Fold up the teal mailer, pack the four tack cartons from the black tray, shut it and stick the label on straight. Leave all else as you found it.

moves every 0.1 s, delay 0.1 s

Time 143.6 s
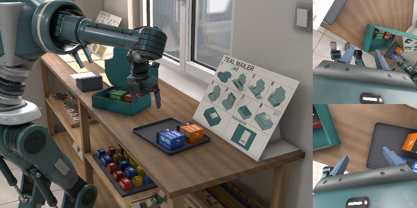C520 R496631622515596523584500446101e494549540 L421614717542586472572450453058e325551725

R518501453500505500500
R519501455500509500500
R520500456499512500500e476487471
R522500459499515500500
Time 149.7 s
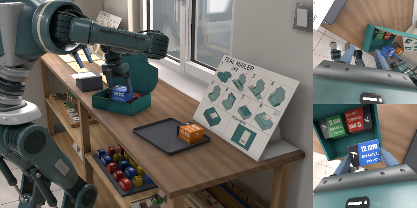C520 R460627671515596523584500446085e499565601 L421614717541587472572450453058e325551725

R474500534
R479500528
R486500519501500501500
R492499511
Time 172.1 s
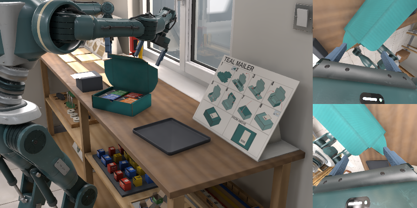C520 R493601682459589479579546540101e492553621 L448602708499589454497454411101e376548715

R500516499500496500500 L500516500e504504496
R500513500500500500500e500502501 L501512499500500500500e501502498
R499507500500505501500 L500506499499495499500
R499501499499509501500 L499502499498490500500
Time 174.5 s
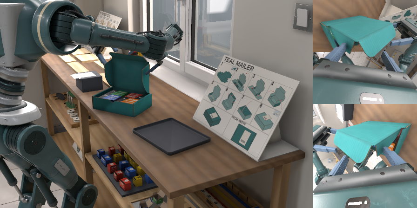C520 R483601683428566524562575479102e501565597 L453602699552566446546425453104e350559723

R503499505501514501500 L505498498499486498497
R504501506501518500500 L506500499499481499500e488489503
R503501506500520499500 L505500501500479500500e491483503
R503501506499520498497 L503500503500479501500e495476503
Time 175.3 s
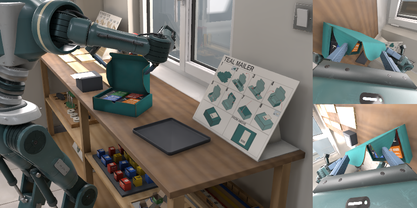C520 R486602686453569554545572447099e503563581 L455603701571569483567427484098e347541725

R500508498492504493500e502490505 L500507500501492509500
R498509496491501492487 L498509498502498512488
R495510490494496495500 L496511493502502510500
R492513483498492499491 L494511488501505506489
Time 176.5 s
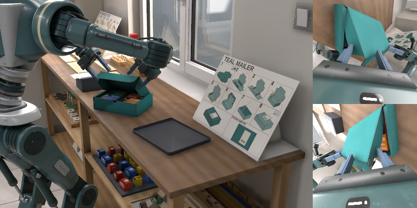C520 R479619668445576535564565459070e502565574 L444621686558576470567434465074e348545725

R500516489491494485500 L491513493507506514500
R500516489492494485500 L492514493508506515500
R500518489491496484500 L491517492508505516500
R498518488492498484500 L492517492508502515500
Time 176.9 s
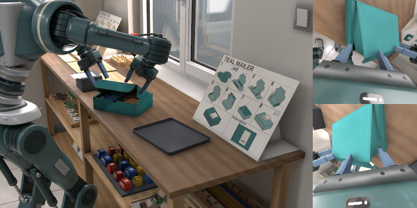C520 R478625664459589522578546457074e503563578 L440626683540588475575453454074e359540722

R498519490493499486500 L493518493508500513500
R498518493494499488500 L495518494508500512500
R498514496496499491500 L497514496506501509500
R499509497497500495500 L498509497503501506500
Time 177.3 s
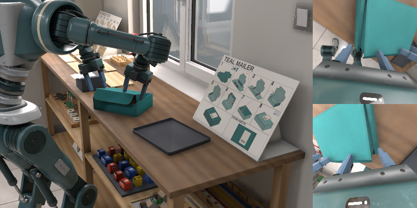C520 R477633661477596513585527454074e503564581 L438634681522597486582474448074e370539718

R499505498498500498500 L499505498
hold
hold
hold
R503488502501499503513 L502488503499499497513e494492502
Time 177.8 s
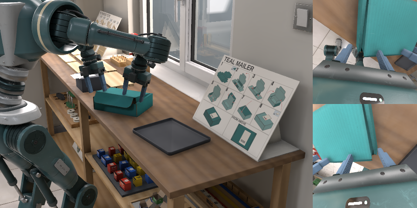C520 R477634660478597512585525454074e503564581 L438635680521597487582475448074e371539717

R507475504503498506500 L503476505497497494500e485485505
R510467506504498508500 L504468506496497492500
R511465508504498509471 L505466507496497492460
R512468516501498505500 L506467506498500493460
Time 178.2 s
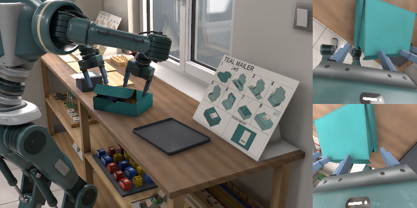C520 R480623662468594516583535458087e504561579 L439624683530594483581465453085e363533720

R513476527497499500500e500489529 L506471502502505494465
R512488538492500494500 L506480498507511498500
R509500546489500490500 L506489494513515501500
R502514547488500489500 L507491492516518502500
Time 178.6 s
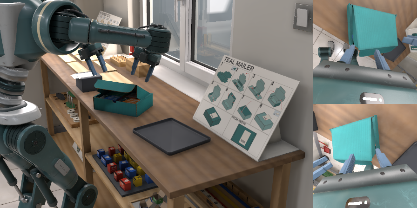C520 R486614675470595508585530456058e502557599 L442613683534593485573464442049e364527718

R496525543489499489500 L507491491517519503500e525480484
R490533538491499490500 L507491491517520503500e525480482
R487537534492499492500 L507491491517520503500
R488535529494499493500 L508493492516520503500
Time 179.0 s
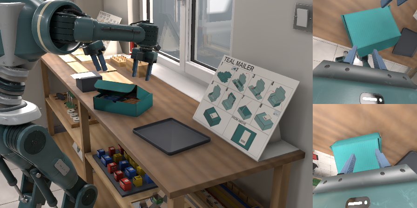C520 R484625694484598492588511454058e487561627 L445609679529596501552485416046e374519711

R489530523495499494500 L508496492516520504500
R493521516497500496500 L509500492515520506500
R496513509498500497500 L510503492514520507500
R499507504 L510504492514521508500e524497478
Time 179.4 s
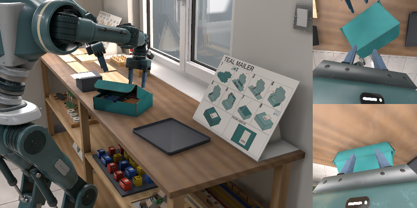C520 R481636703491598485589501454058e472565640 L448607675524596516524510403046e384517702

L510504493514521508500e523497477
L510505493514520507500
L510505493514520507500e519507483
L509504494513519507500e515515491
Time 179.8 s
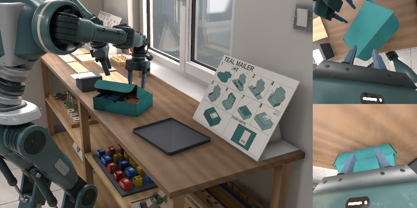C520 R480637704492598484589500454058e471565640 L453609672521593530490532406046e393517693

L508503494511516506500e511520497
L506503495509513504500e508518499
L505502497507510503500e506514499
L504502498505507503500e504508498
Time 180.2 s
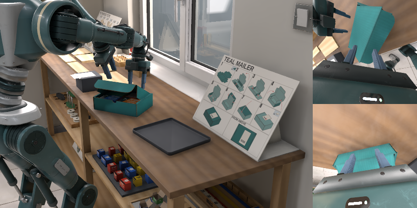C520 R480637704492598484589500454058e471565640 L456611669521589540466545417046e397525692

L502501498503504502500
L501500499
hold
hold
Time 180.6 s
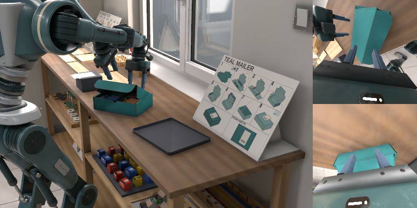C520 R480637704492598484589500454058e471566640 L457611669521588542461547421046e398526690

hold
R498508497 L500507500e499510505
R497516495 L499514501500501500500e499521509
R497516494 L500516501
R497512495 L500515501e500516504
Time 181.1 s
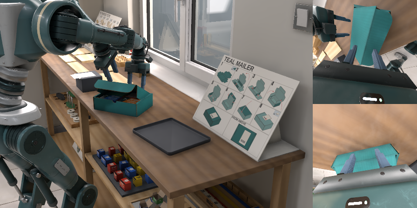C520 R480641702492598484589500454058e472568639 L457615669521588542460547421046e398532693

R497508495 L500515500e499519505
R498506496 L500515501e499517504
R499504498 L500514500
L500514500
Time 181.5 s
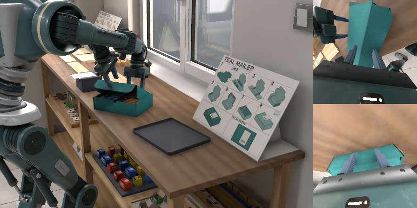C520 R479645701492598484589500454058e473570637 L457622669521588542460547421046e398539693

L500514501
L501513503e498515504
L503511507e495516506
L505509510500500499500e496513505
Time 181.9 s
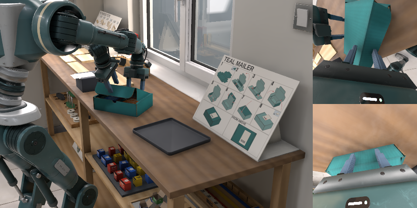C520 R478645701492598485589500454058e473569638 L457628671521588542460547421046e398545694

L505506510
L505502509500500500500
L503500506
L502500504
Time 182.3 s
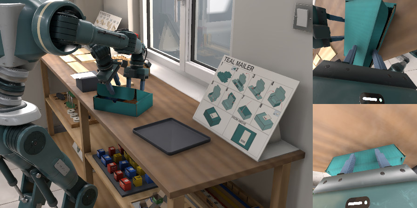C520 R478645701492598485589500454058e473570637 L459629673521589541460546421046e397547695

hold
hold
R500500499
hold
L501501501
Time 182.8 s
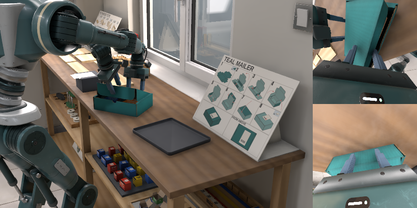C520 R479645701492598485589500455058e473570637 L459629674521589541460546421046e397547696

L500505500
L500510499
L500512499
L500511499501500499510e501511498
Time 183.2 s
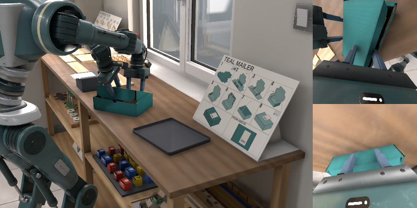C520 R479645701492598485589500455058e473570637 L459633673522588542460547421047e398549695

L499508497e499510500
L498506495500500500515
L497505493
L497505493500500500503e499509499
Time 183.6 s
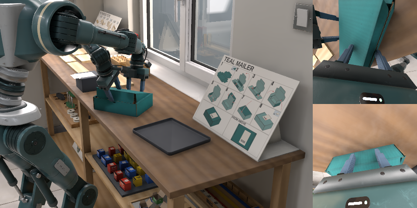C520 R478645700492598484589500454058e473570637 L458635671522588542460547421066e398553694

L497509494
L498514495
L498517496e498517498
L498517497e495522500
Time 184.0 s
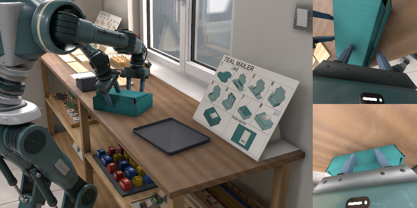C520 R478645700492598484589500454058e473570637 L457641669522588542460547422068e397558693

L499515497e496517499
L499511498
L499506499
hold
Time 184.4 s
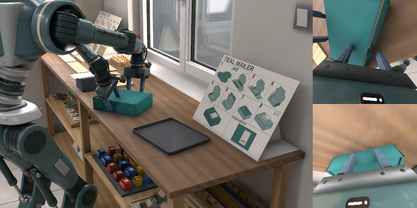C520 R478645700492598484589500454058e473569637 L457644669522588543460548422069e397563693

hold
L499493499
L498480500499501500500
L497470503502501499503
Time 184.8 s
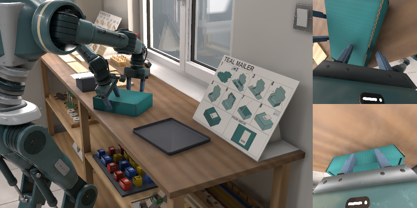C520 R478645700492598484589500454058e473570637 L456639669523587543460549422068e396561694

R500497500 L495468504504501498460
R501489502 L490472510507502496460
R502479504 L484478516511503493460e493479512
R502473503501500500500e511485499 L480483520514505492463
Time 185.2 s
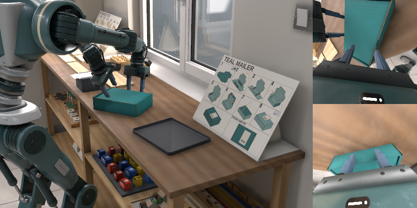C520 R479640701492598484589500454058e474567637 L452628673530581551461559429050e394552699

R503471500502500500476 L479487522515506492500
R503471493504500501500 L478489523515505491500
R503473484506500502500 L476490524514506491500
R504475475510501502500 L475491526513507492500
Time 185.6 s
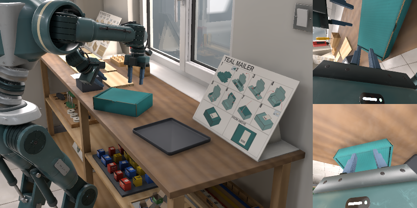C520 R480627698491599490589504455039e486561629 L442622684546562563465578448022e389546704

R502478469512501503500 L474493527512506493500
R502478465513501503500e535491443 L471495530511507493500e475498519
R502478463514501503500e529490440 L467498535510509492500e458507529
R501480466512501504500 L464499537508510493500e441510532
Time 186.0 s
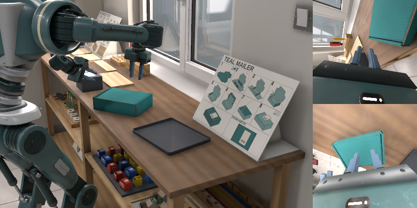C520 R480616681487598513588518455034e501557603 L427620700562543565471590468022e377545714

R501483471510500503500 L463500537506510495500e429507530
R501489479507500502500 L465500536504510497500e417504524
R500493487504500502500 L466500535502510498500e408503514
R500497494502500501500 L465500536501510499500e401502501
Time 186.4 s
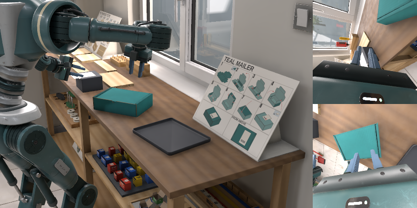C520 R480611673485596523587524457034e504555586 L414620714572538558471592476022e341548726

L464499537500510500500e402498488
L464498538499510501500e411494477
R500500500 L464499537499510502500e423497469
L466499533499510503500e437502466
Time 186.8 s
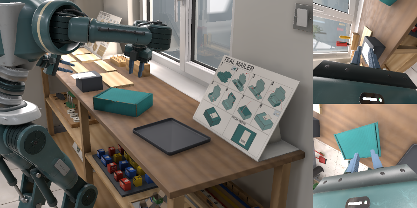C520 R480611672484596523587524457034e504555586 L399620731580540546466592480022e302546718

L471499528498508503500e454505469
L478500521498506502500e471505478
L486501513499504502500e485504487
L493501507
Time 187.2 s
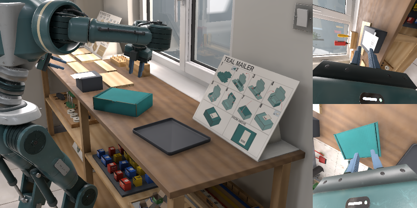C520 R480611672484596523587524457034e504555586 L388620741582544537460590482022e287548708

hold
hold
hold
hold
L502507501502500496500
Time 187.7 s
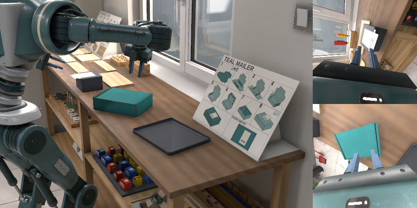C520 R480611672484596523587524457034e504555586 L388620742582544537460590482022e286549708

L504515502504499492500e511516507
L505522503506499488500
L506524502507499486500
L507522501506499487500
